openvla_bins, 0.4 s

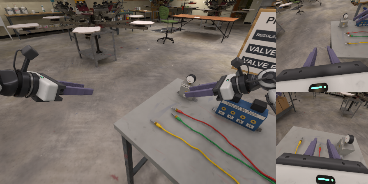R 240 -1 575, -63 14 77, 65 -45 61, 44. L -205 -10 485, 46 6 89, 83 34 -45, 45. Base. Camera 491, 0 -80 -60

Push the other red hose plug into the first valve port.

128 166 155 128 124 125 87 128 128 128 128 128 128 89 128 128 128
